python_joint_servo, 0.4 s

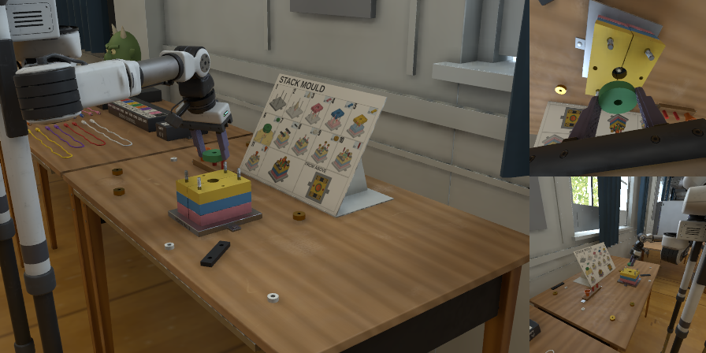R joints 113 96 -85 142 -83 71 1, 527 -166 163, 27 14 -95, -48 88 -1, 50. Torso joints 659. Base. Camera -130 -1303 564, 54 77 -33, 81 -58 -2
arm.servo_j([1.964, 1.673, -1.482, 2.473, -1.449, 1.231, 0.016])
arm.gripper.move(0.050)
torso.move(0.659)
base.move(0.000, 0.000, 0.000)

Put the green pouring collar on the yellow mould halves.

arm.servo_j([1.964, 1.666, -1.502, 2.492, -1.469, 1.222, 0.016])
arm.gripper.move(0.041)
